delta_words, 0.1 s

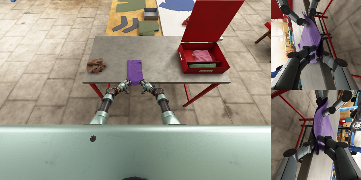R 51 771 463, -54 47 70, -28 -88 38, 0, tips 0 -6 143, 12 10 146, -12 9 145. L -53 768 462, 55 47 69, -29 88 -36, 0, tips 0 10 147, 12 -6 148, -12 -5 148. Base. Head 0 63. Camera 1638, 0 89 45, 100 0 0

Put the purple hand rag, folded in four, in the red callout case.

R left 1 up 5 away 1 open 1t500506498i500493497m500494498 L left 1 up 3 away 2 tipaway 0t500470483i500523488m500524488 E500500
